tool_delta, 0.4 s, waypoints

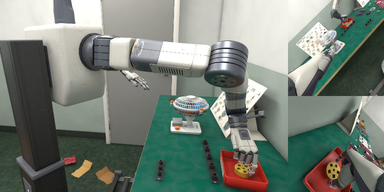R 367 453 608, 0 100 0, -1 0 -100, 43, tips 15 6 124, 15 84 126, 6 45 63, -10 43 56, -22 42 51. L -76 309 1147, 2 100 -3, -90 3 43, 29, tips 56 -104 74, 27 -143 97, 4 -153 102, -17 -142 101, -40 -122 85. Base. Camera 1356, 0 29 96, 100 1 0

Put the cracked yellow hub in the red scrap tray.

R500500417500500499501t500500500i500504500m500498510r500497507l500498506 L501500500500500500499t500500500i500500500m500500500r500497496l500499500 B500500500
